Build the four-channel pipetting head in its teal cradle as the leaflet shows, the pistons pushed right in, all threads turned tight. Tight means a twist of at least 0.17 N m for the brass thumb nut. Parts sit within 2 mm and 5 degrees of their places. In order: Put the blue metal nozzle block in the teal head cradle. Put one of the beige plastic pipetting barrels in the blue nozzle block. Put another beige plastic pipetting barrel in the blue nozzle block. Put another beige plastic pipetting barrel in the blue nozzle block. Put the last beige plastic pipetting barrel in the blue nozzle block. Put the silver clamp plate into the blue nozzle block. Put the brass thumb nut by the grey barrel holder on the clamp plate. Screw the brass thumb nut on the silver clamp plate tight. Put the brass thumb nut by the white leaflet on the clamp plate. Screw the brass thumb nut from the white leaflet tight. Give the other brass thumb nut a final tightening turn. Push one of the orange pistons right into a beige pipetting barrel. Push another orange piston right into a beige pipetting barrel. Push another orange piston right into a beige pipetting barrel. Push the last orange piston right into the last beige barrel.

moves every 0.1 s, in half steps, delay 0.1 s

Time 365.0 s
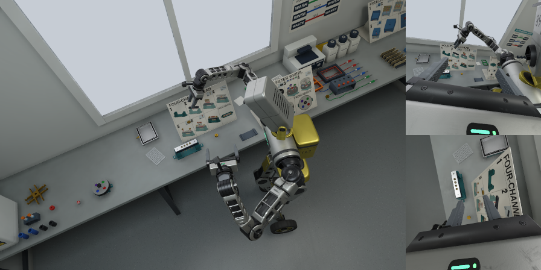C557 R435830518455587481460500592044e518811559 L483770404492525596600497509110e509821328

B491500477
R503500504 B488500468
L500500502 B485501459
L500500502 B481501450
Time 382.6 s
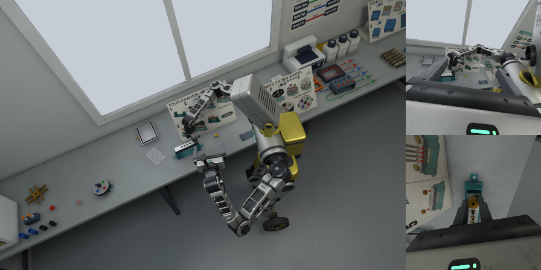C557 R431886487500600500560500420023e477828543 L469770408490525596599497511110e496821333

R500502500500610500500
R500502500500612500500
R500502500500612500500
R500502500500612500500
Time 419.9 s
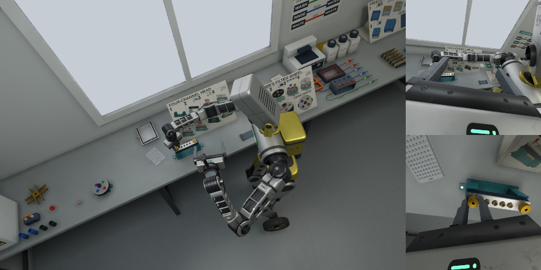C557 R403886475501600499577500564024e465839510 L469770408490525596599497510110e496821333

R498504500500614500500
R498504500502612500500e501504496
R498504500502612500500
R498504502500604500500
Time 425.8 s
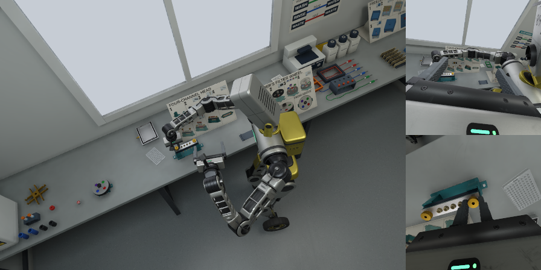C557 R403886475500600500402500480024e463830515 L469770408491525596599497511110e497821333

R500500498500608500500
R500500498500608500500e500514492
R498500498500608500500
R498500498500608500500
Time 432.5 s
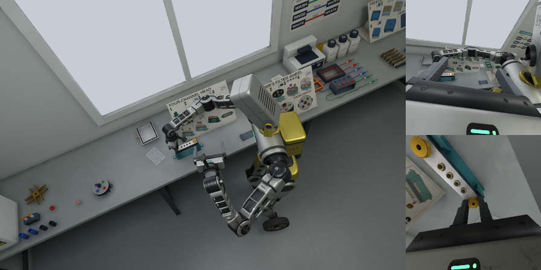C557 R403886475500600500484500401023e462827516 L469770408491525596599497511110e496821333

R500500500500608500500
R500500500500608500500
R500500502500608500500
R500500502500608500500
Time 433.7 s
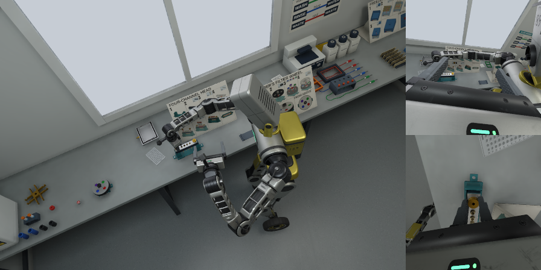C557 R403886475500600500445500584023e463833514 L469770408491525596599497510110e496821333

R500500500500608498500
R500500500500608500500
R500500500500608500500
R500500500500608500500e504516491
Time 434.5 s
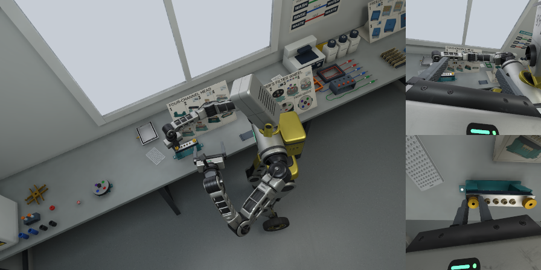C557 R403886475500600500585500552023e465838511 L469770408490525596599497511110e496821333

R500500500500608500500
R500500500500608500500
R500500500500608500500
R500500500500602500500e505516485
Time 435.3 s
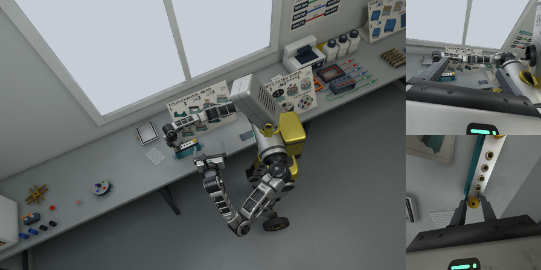C557 R403886475500600500580500440033e466842507 L469770408490525596599497511110e496821333

hold
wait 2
R500500500500454500500
R500498500500410500500
R498496500500394500500
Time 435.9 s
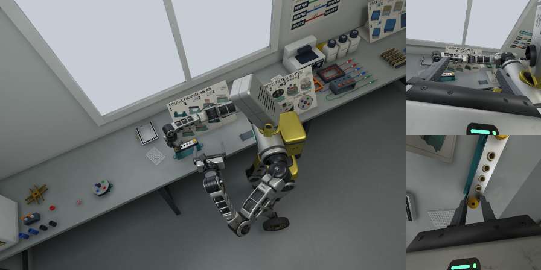C557 R403886475500600500587500451031e466842508 L469770408491525596599497511110e496821333

R500496500500392500500
R500498500500392500500
R500500500500392500500
R500500502500392500500
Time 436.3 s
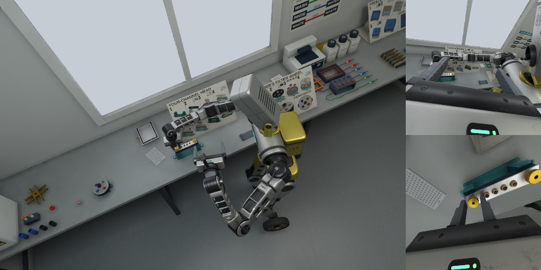C557 R403886475500600500596500528031e465838511 L469770408491525596599497511110e496821333

R500500500500392500500
R500500498500392498500e498492500
R500500500500392498500
R500500500498392500500
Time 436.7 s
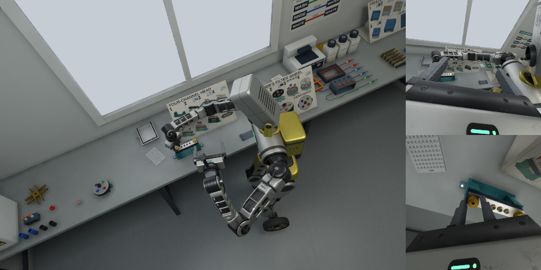C557 R403886475501600500547500588031e464836512 L469770408491525596599497511110e496821333

R500500502500392502500
R500500500500392500500
R500500498500392500500
R500500500500392500500
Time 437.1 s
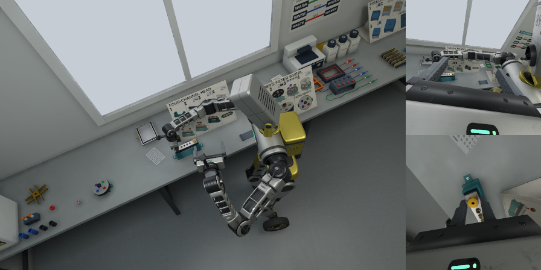C557 R403886475500600500469500595031e463833513 L469770408491525596599497511110e496821333

R500500500500392500500
R500498500500392500500
R500500500500394500500
R500500500500392500500
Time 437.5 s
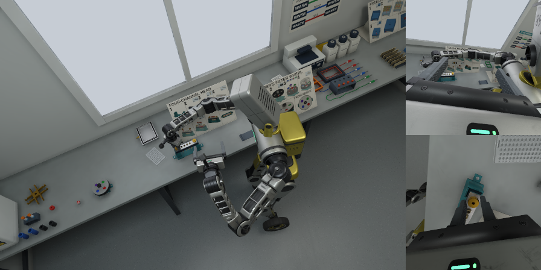C557 R403886475500600501410500544031e463831514 L469770408491525596599497511110e496821333

R500500500500392500500
R500500500500392498500e502498502
R500500500500392498500
R500500500500392500500
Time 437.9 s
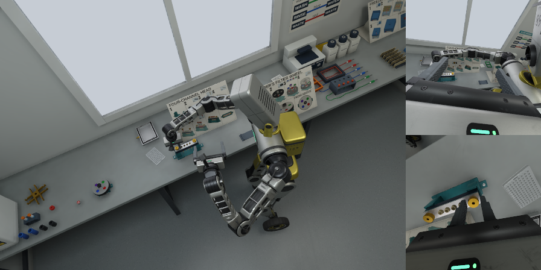C557 R403886475500600501403500476031e462829515 L469770408490525596599497511110e496821333

R500500500498392500500
R500502500500392500500
R498502500500392500500
R500502500500392500500
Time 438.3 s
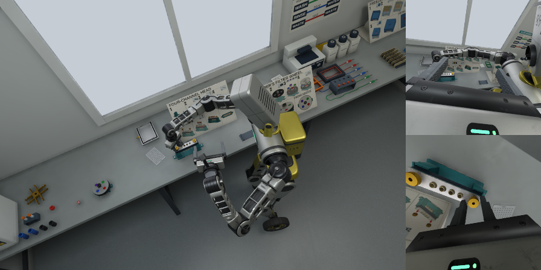C557 R403886475500600500459500409031e462828516 L469770408491525596599497511110e497821333

R500504502500400500500
R500502500500436500500
hold
hold
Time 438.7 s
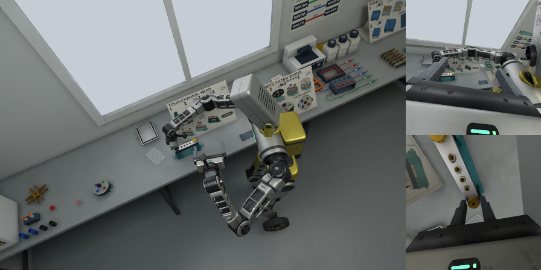C557 R403887475500600500524500403031e462826516 L469770408491525596599497511110e497821333

hold
R500500500500500500469
hold
hold
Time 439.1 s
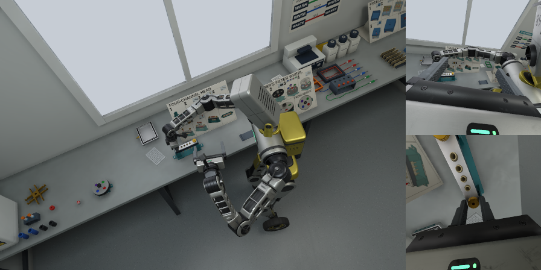C557 R403886475500600500526500403028e462826516 L469770408490525596599497511110e497821333

hold
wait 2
R500500500500544500500
R500500500500590500500
R500500500500608500500
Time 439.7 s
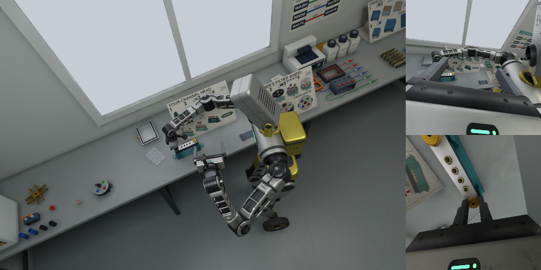C557 R403886475500600500504500400023e462827516 L469770408491525596599497511110e497821333

R500500500500608500500
R500500500500608500500e504514497
R500500500500608500500
R500500500500608500500
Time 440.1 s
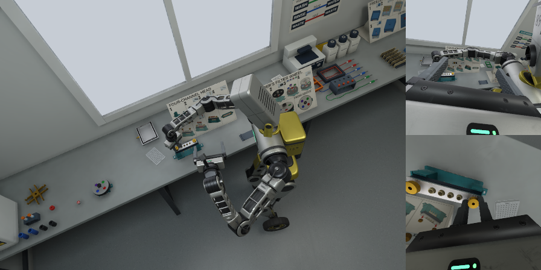C557 R403887475500600500431500428023e462828516 L469770408490525596599497511110e496821333

R500500500500608500500
R500500500500608500500
R500500500500608500500
R500500500500608500500
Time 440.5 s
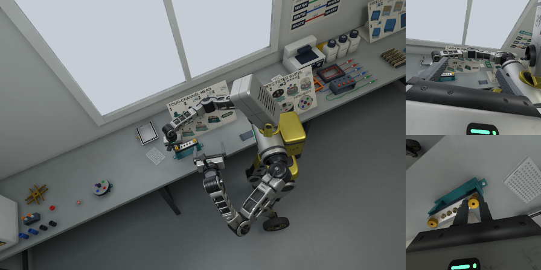C557 R403887475500600500400500499023e463830515 L469770408491525596599497511110e496821333

R500500500500608500500
R500500500500608500500
R500500500500608500500e505514493
R500500500500608500500
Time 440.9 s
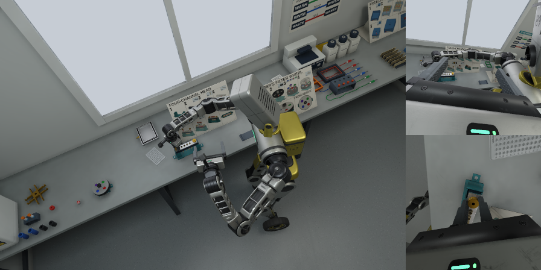C557 R403887475500600500430500571023e463832514 L469770408491525596599497510110e496821333

R500500500500608500500
R500500500500608500500
R500500500500608500500
R500500500500608500500
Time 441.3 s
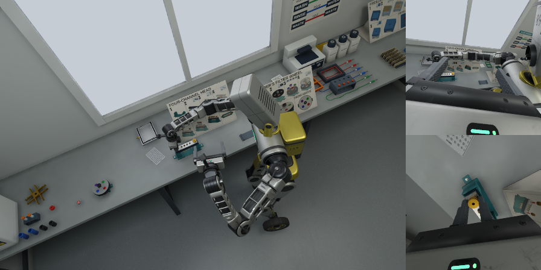C557 R403887475500600500502500600023e464834513 L469770408491525596599497511110e497821333

R500500500500608500500
R500500500500608500500
R500500500500608500500e504518489
R500500500500608500500
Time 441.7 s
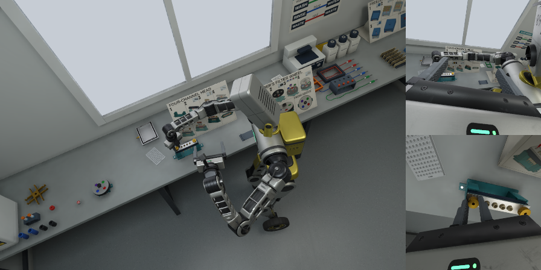C557 R403887475500600500573500568023e465837512 L469770408490525596599497511110e497821333

R500500500500608500500
R500500500500608500500
R500500500500608500500
R500502500500608500500
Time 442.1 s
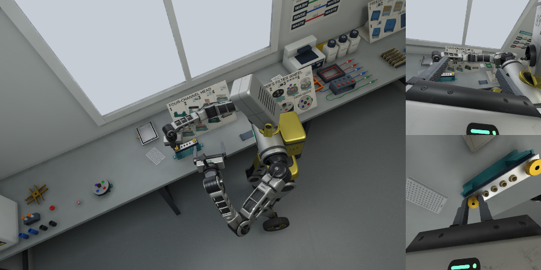C557 R403887475500600500600500495023e465840510 L469770408491525596599497511110e496821333

R500502500500602500500
R500502500500564500500
R500500500500524500510
R500500500500504500508
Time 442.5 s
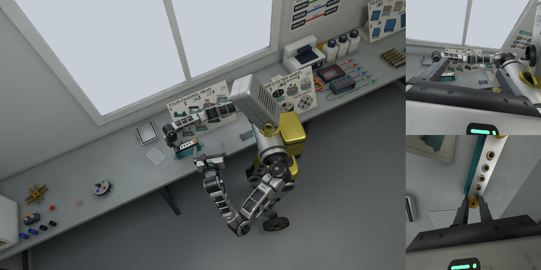C557 R403887475500600500581500441023e466842508 L469770408491525596599497511110e496821333

hold
R500500500
hold
hold
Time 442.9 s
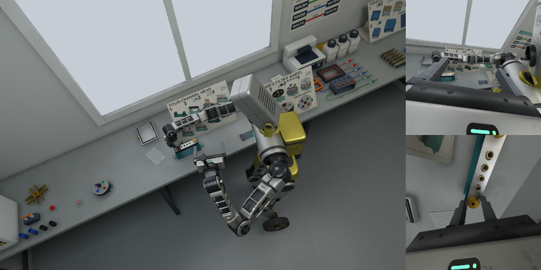C557 R403887475500600500580500440032e466842508 L469770408491525596599497511110e496821333

hold
hold
R500498500500456500500
R500498500500410500500
R500496500500392500500
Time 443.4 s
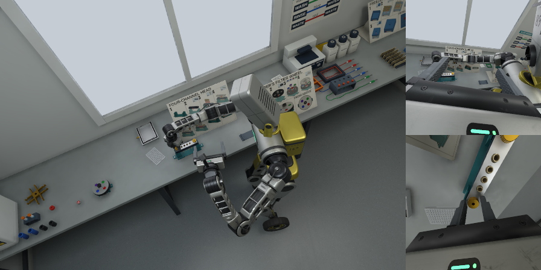C557 R403887475500600500591500459031e466842508 L469770408491525596599497511110e496821333

R500498500500392500500e497490507
R500498500500392500500
R500500502500392500500
R500500502500392500500
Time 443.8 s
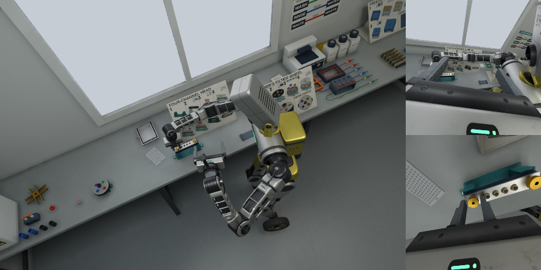C557 R403886475500600500593500537031e465839510 L469770408491525596599497511110e497821333

R500500500500392500500
R500500500500392500500
R500500500500392500500
R498498500500392500500
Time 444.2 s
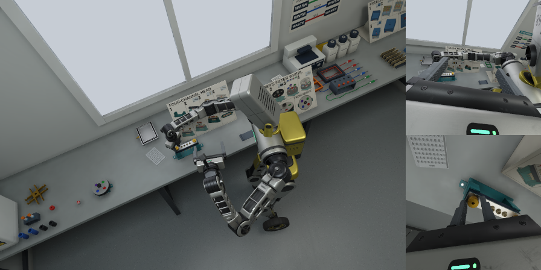C557 R403886475500600500538500593031e464836512 L469770408490525596599497511110e497821333

R500500500500392500500
R500500500500392500500
R500500500500392500500e498496502
R500500500500392500500
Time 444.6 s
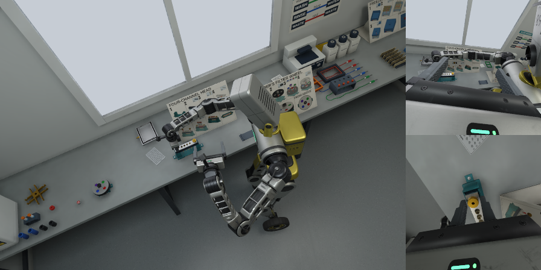C557 R403886475500600500459500591031e463833514 L469770408490525596599497511110e497821333

R500500500500392500500
R500498500500392500500
R500498500500392500500
R500500500500392500500
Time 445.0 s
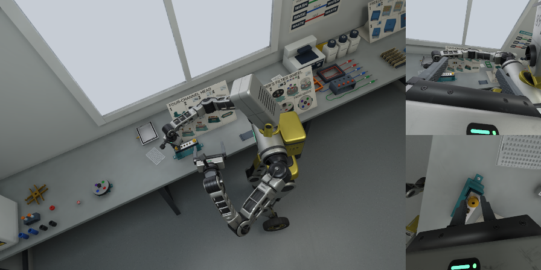C557 R403886475500600501406500534031e463831515 L469770408490525596599497511110e496821333

R500500500500392500500
R500500500500392500500
R500500500500392498500
R500500500500392498500
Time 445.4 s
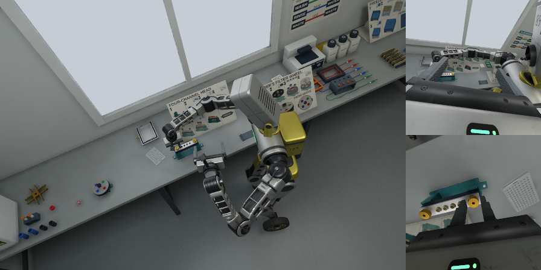C557 R403886475500600500410500456031e463829516 L469770408491525596599497511110e496821333

R500500500500392500500
R500502500500392500500
R500502500500392500500
R500502500500392500500
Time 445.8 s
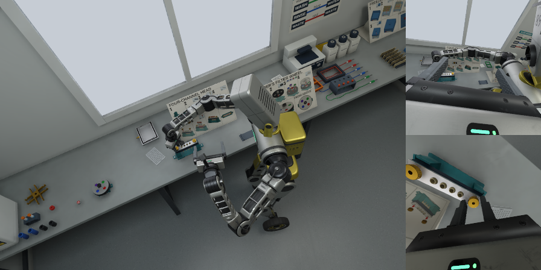C557 R403886475500600500469500405031e462827516 L469770408491525596599497511110e496821333

R500502500500398500500e500502500
R498502500500436500500
R500502500500476500500
hold
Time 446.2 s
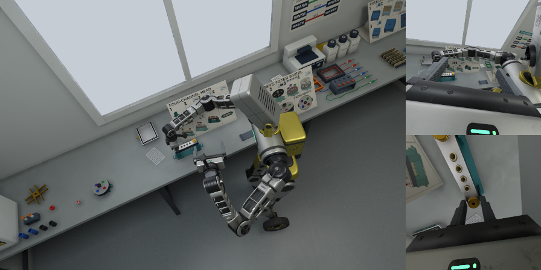C557 R403887475500600500526500404031e462827516 L469770408490525596599497511110e496821333

hold
R500500500500502500469
hold
hold
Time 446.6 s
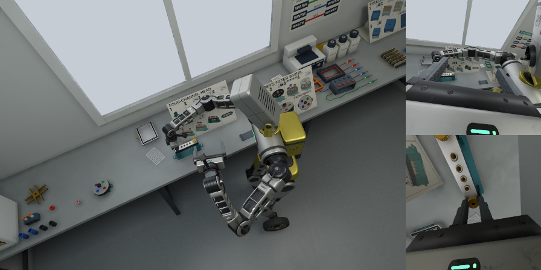C557 R403887475500600500526500404024e462827516 L469770408490525596599497511110e496821333

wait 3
R500500500500544500500
R500502500500588500500
R500502500500606500500
R500502500500608500500
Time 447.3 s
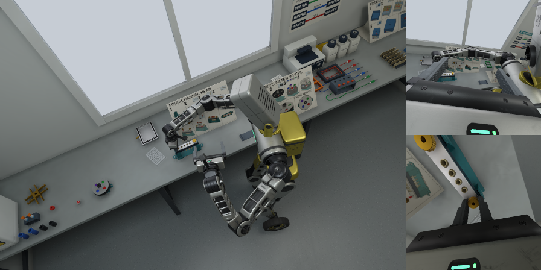C557 R403887475500600500495500400024e462827516 L469770408491525596599497511110e496821333

R500504500500608500500
R500504500500608500500
R500504500500608500500
R500504500500608500500
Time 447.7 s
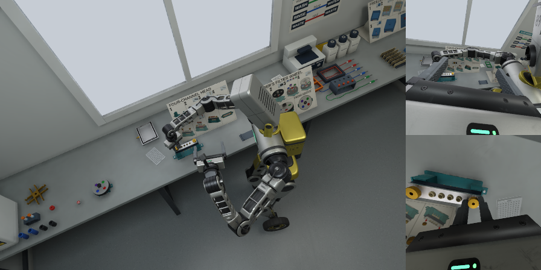C557 R403887475500600500425500434024e462829515 L469770408490525596599497511110e496821333

R500504502500606500500
R500504502500606500500
R500504500500608500500e505516495
R500504500500608500500
